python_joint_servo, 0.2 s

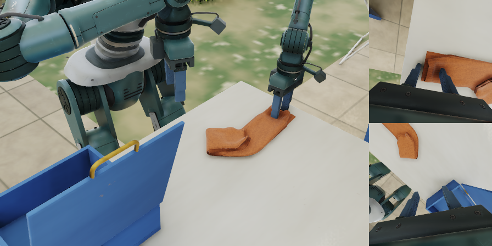R joints 92 37 -79 118 -83 99 13, 373 -111 261, 1 1 -100, 93 -38 0, 57. L joints 88 64 -124 116 74 -53 67, 353 277 15, 1 -10 -100, 18 -98 10, 46. Torso joints 428. Base. Camera 996 -594 768, -62 50 -61, 63 78 0
right.servo_j([1.605, 0.653, -1.383, 2.058, -1.452, 1.733, 0.236])
right.gripper.move(0.057)
left.servo_j([1.532, 1.114, -2.172, 2.022, 1.294, -0.929, 1.162])
left.gripper.move(0.046)
torso.move(0.428)
base.move(0.000, 0.000, 0.000)

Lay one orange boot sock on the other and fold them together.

right.servo_j([1.605, 0.653, -1.382, 2.056, -1.451, 1.734, 0.234])
left.servo_j([1.524, 1.098, -2.168, 2.024, 1.279, -0.921, 1.189])
left.gripper.move(0.030)
